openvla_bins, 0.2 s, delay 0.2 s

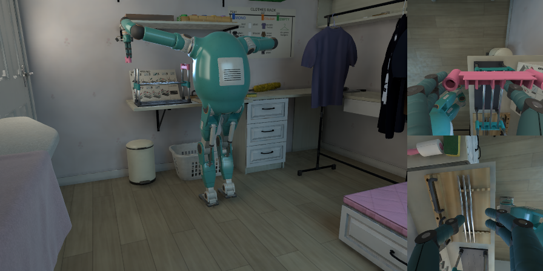R 252 -565 2436, -3 93 38, 33 37 -87, 36, tips 0 -27 145, 12 26 147, -12 26 147. L -548 -581 2114, 3 97 25, -29 -23 93, 99, tips 0 59 146, 12 -57 147, -12 -58 147. Base. Camera 1067, -2 -97 -24

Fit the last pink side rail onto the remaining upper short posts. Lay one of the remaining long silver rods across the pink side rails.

128 128 128 128 128 128 72 128 128 128 128 128 128 128 128 128 128 128 128 128 128 128 171 128 128 128 128 128 128 128 128 128 137 112 128
